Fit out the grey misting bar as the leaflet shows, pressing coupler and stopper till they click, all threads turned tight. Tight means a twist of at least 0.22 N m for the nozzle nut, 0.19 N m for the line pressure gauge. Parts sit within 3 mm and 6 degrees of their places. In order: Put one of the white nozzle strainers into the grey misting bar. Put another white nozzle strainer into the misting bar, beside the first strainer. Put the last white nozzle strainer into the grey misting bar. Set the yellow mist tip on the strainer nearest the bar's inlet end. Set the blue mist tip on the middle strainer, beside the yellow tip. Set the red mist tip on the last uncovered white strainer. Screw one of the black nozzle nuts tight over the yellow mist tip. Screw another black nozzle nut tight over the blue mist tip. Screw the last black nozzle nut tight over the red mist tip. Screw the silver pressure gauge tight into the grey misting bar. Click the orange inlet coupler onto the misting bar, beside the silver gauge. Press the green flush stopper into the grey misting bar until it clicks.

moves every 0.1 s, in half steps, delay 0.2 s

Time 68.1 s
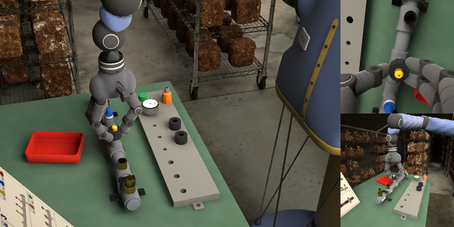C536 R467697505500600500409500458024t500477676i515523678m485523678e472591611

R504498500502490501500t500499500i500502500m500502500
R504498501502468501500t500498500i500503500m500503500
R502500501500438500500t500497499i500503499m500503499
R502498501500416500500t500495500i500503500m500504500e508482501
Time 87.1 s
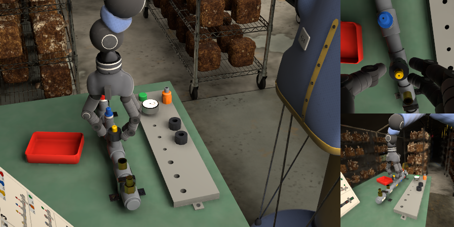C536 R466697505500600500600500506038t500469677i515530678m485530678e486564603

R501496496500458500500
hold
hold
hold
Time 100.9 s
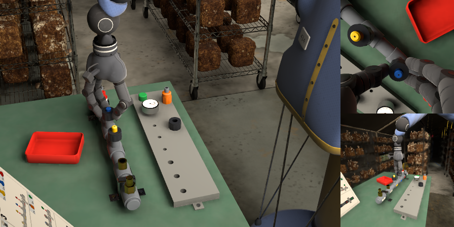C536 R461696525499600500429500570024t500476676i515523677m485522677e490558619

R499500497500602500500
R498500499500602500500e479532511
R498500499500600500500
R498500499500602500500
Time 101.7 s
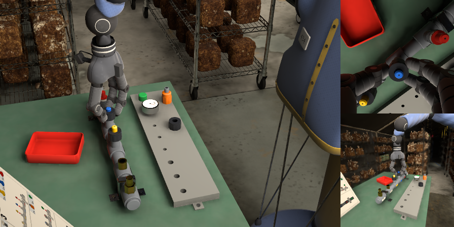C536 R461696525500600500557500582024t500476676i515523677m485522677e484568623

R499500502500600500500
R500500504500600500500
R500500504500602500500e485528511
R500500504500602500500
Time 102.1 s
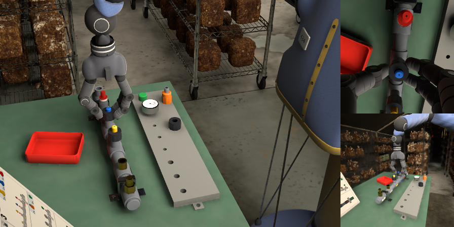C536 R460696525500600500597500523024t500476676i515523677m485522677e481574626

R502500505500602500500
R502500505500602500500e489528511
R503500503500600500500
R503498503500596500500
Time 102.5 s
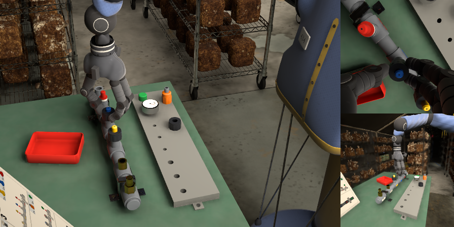C536 R460696525500600500587500451024t500477676i515523677m485522678e478580628

R505498504500596500500e489524507
R506500502500598500500
R506500502500598500500e492522505
R506498502500598500500
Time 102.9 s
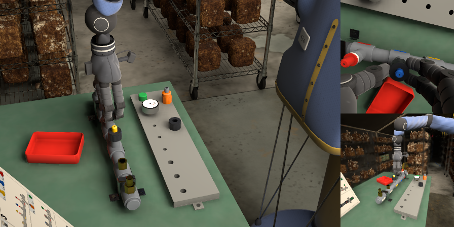C536 R461696526500600500534500406024t500477676i515524678m485523678e476584630

R506500500500598500500
R504500500500598500500e491522501
R504498500500596500500
R504498500500596500500e499502497
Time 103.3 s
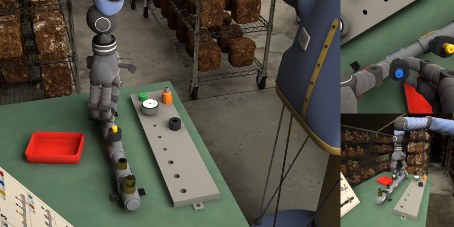C536 R461696526500600499464499407024t500477676i515524678m485523678e474589631

R504500500500594500500
R504498500500570500500e498504499
R502498501500532500500
hold
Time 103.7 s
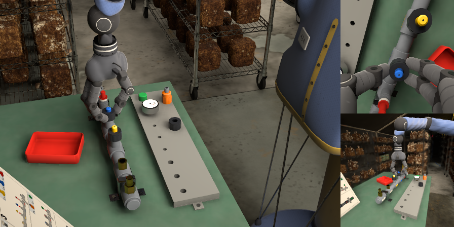C536 R462697526499600500412499452024t500477676i515524678m485523678e474590631

hold
R503498499
hold
hold
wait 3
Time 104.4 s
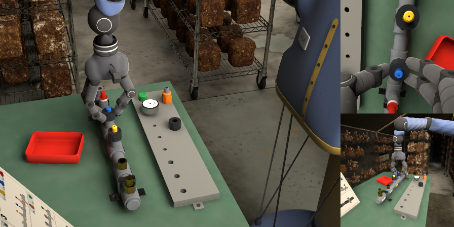C536 R462697525499600500407499464024t500477676i515524678m485523678e474590631

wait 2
R503498499500506500500t500522491i500481493m500482494e502496501
R502498501500508500500t500510497i500491498m500492498e505488498
R502498501500492500500t500499500i500501500m500501500e505488498
R502500501502468501500t500498500i500502500m500501500
R501500503502438501500t500497500i500502500m500503500
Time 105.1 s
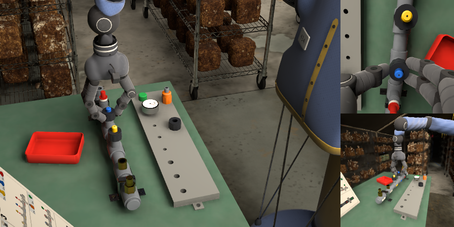C536 R462696525499600500406499465026t500476676i515525678m485524678e475587631

R502498501502416501500t500497500i500503500m500504500e504488500
R502498501500406500500
R503496499500404500500e508482496
R500496500501404503500t500498500m500501500
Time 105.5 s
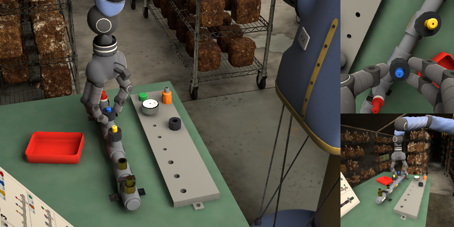C536 R461697526499600500440500420033t500472676i515529678m485528678e476585630

R498496499501404503500e508482496
R498498499502404501500m500501500
R499496497502402501500t500499500e508480495
R501498498501402503500
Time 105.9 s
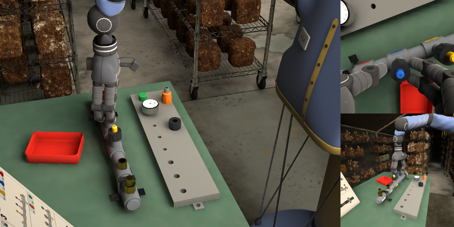C536 R461697526499600500497500400036t500471676i515529678m485528678e477581630

R501496496499404502500e510478495
R501498496500404500500t500499500
R501498496502404501500
R501498498501402503500e510482491
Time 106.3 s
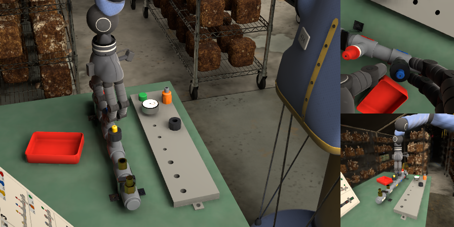C536 R460697526499600499564500423037t500470676i515529678m485529678e480576628

R500496496501400503500
R501496496501398503500e513476488
R502498494502398501500
R503496497502398501500e513476488
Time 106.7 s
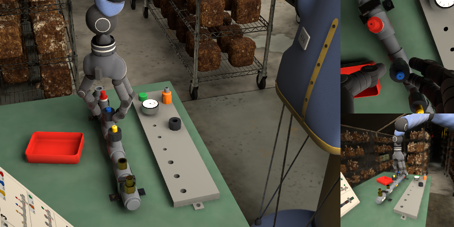C536 R460697525499600499599501485038t500469676i515529678m485529678e482571626

R503498497500398500500
R503496497499398502500e515474489
R505498498501400503500
R506496496501398503500
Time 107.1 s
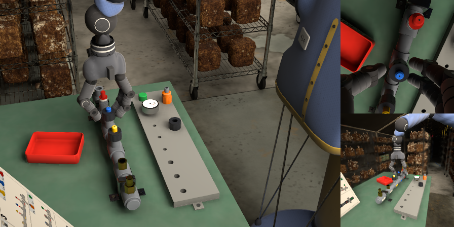C536 R460697525500600499582501557038t500469676i515529678m485529678e485566624

R506498496502400501500e515478482
R504498500502398501500
R505496498500398500500e520474482
R506498500500400500500
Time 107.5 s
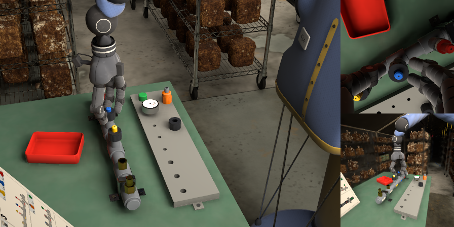C536 R461697525500600499522501598038t500469676i515529678m485529678e489560620

R504498500501400503500
R504498500501398503500e519474477
R504496500502398501500
R504496500502398501500
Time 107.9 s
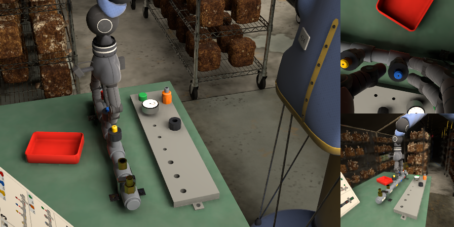C536 R461697525500600500450500586038t500469676i515529678m485529678e494553616

R504498501500398500500e521476478
R501498503500400500500
R502496501499430502500
R504496500499470502500
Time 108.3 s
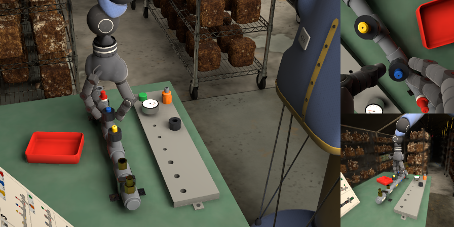C536 R462697525500600500404500529038t500469676i515529678m485529678e499547611

hold
R503498499
Rt500501500i500498500m500498500
R503498497500512500500t500509500i500490500m500490500e481522510
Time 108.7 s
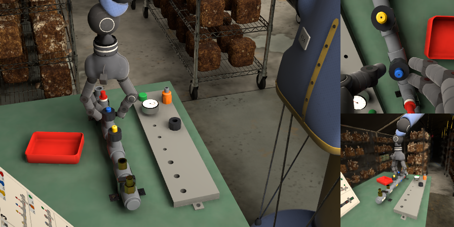C536 R462697526499600499400500507038t500469676i515529678m485529678e501544609

R503498497500528500500t500511500i500489500m500489500e458546533
R501500498501556498500t500501500i500499500m500499500e431582558
R501500498501582498500t500505497i500494497m500494497e432588556
R501500498501598498500t500516493i500487494m500487494
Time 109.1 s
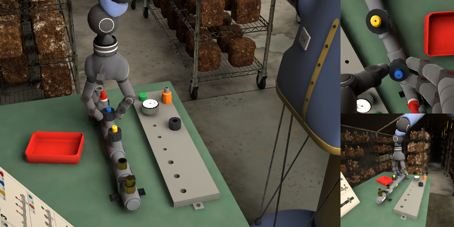C536 R462696525499600499402500521027t500475677i515524679m485524679e498548612

R502496494500602500500t500524489i500482492m500482492
R502496494500602500500i500484494m500485494
R501494496500600500500t500525490i500481494m500482494
R499494497498600499500i500481493e482528513
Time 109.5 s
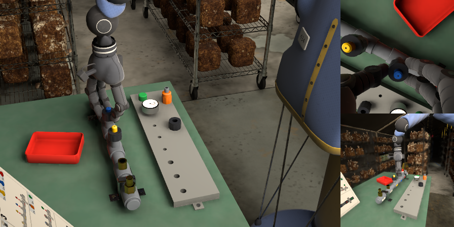C536 R461697525500600500439500579024t500476675i515523677m485522677e488562621

R499494497498602499500
R498494499498600499500
R498496499500602500500e483532511
R498496499500602500500
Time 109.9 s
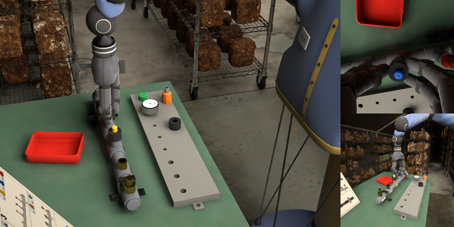C536 R461697525500600499509501600024t500476676i515523677m485522677e484568624

R497494501498598499500e487526512
R497496501498592499500e495512509
R499496502500592500500e496508505
R499494504500596500500
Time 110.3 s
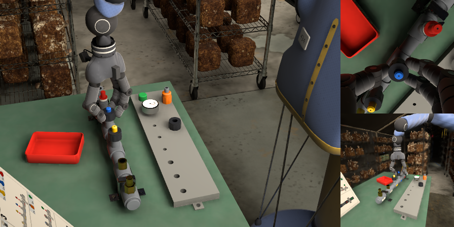C536 R461697525500600499578501562024t500476676i515523677m485522677e481574627

R499494504498598499500e489524513
R500496504498600499500
R500496504500602500500e490522509
R502494505500600500500
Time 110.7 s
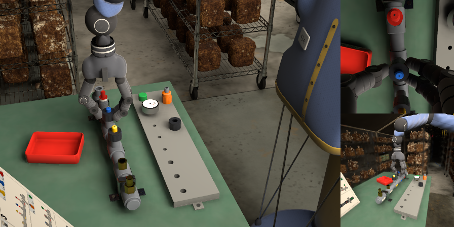C536 R460697525500600499600500505024t500477676i515523677m485523678e479577628

R503494503500598500500
R502496505501596498500e489524507
R505494504501596498500
R505496504500598500500i500479493m500480492e492520505
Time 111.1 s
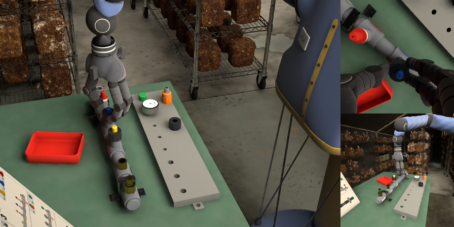C536 R460697525499600499578500437024t500477676i515523677m485523678e477582630

R506496502500596500500
R506494502500596500500
R506496502501598498500e492520504
R506496500501598498500
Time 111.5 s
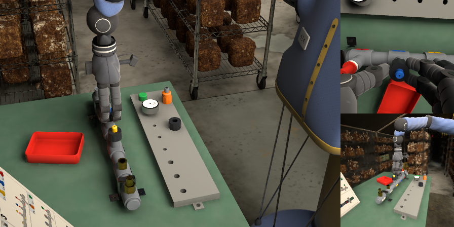C536 R461697526499600499518499402024t500477676i515524678m485523678e475586631

R506496500500594500500e494516500
R506496500500592500500e505488498
R505496498501590498500e507482494
R505494498501592498500
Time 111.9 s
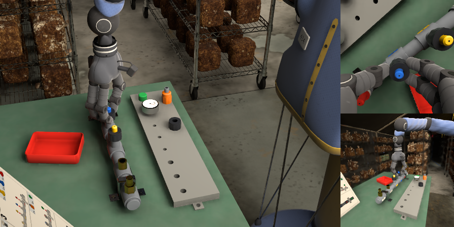C536 R461697526499600499442499418024t500477676i515524678m485523678e474589631

R505494498500592500500e493516502
R503496499500564500500
hold
R503494499500504500500
